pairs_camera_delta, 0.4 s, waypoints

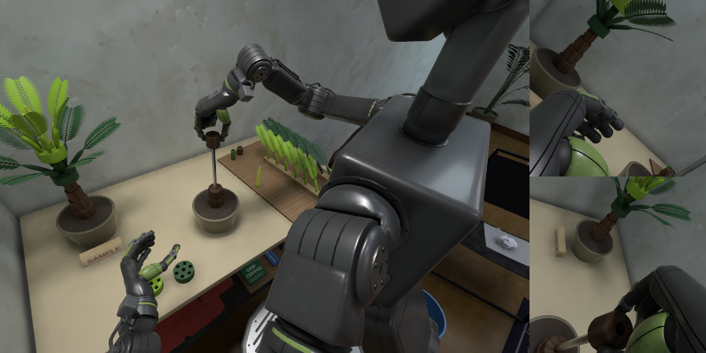R -142 -108 695, -8 73 68, -100 -3 -9, 20, tips 15 23 124, 15 70 125, 6 45 63, -10 43 56, -22 42 51. L -244 158 605, 38 -52 76, 92 33 -22, 58, tips 15 -11 124, 21 -83 126, 4 -83 125, -13 -84 122, -28 -85 109. Base. Camera 745, 9 -75 -66

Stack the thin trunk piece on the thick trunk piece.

R: position x=-2 y=+12 z=+11 rotation rx=-15.6 ry=+0.1 rz=-0.9 grip=-15 thumb thumb_x=+0 thumb_y=+7 thumb_z=-1 index index_x=+1 index_y=-7 index_z=-1 middle middle_x=+0 middle_y=+0 middle_z=+0 ring ring_x=+0 ring_y=+0 ring_z=+0 little little_x=+1 little_y=-1 little_z=+0 | L: position x=+0 y=+0 z=+0 rotation rx=-0.1 ry=+0.0 rz=+0.0 grip=+1 thumb thumb_x=+0 thumb_y=+0 thumb_z=+0 index index_x=+0 index_y=+0 index_z=+0 middle middle_x=+0 middle_y=+0 middle_z=+0 ring ring_x=+0 ring_y=+0 ring_z=+0 | base forward=+0 left=+0 turn_left=+0.0
